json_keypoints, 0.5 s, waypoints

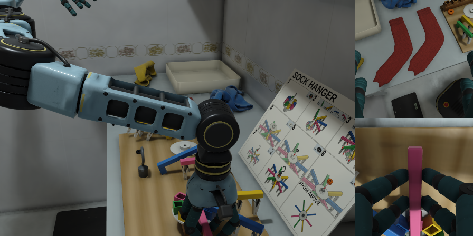R 267 -678 886, 0 2 -100, -92 40 1, 11, tips 19 -12 131, 19 15 131, -19 15 131, -19 -12 131. L 386 182 1204, 55 -41 -73, -67 -73 -9, 112, tips 19 66 131, 19 -66 131, -19 -66 131, -19 66 131. Base. Camera -55 -1053 1339, 51 76 -41, 83 -56 0
{"right": {"points": [267.5, -679.6, 1006.2, 281.5, -683.7, 886.1, 253.4, -671.4, 886.3], "thumb": [18.5, -11.9, 130.6], "index": [18.6, 15.1, 131.4], "middle": [-18.6, 14.8, 131.3], "ring": [-18.6, -11.9, 130.8]}, "left": {"points": [320.4, 230.6, 1292.2, 341.5, 133.5, 1198.0, 430.1, 230.2, 1210.4], "thumb": [18.6, 66.1, 131.0], "index": [18.6, -66.2, 131.0], "middle": [-18.6, -66.2, 131.0], "ring": [-18.6, 66.2, 131.0]}, "base": [0.0, 0.0, 0.000]}

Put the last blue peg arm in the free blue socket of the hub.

{"right": {"points": [268.8, -679.5, 1005.5, 288.9, -686.9, 885.4, 247.9, -669.0, 885.7], "thumb": [18.5, -20.3, 130.6], "index": [18.6, 21.1, 131.3], "middle": [-18.6, 20.2, 131.3], "ring": [-18.6, -20.4, 130.9]}, "left": {"points": [320.3, 231.3, 1292.1, 341.6, 134.1, 1198.1, 430.2, 230.7, 1210.4]}, "base": [0.2, 0.1, 0.001]}
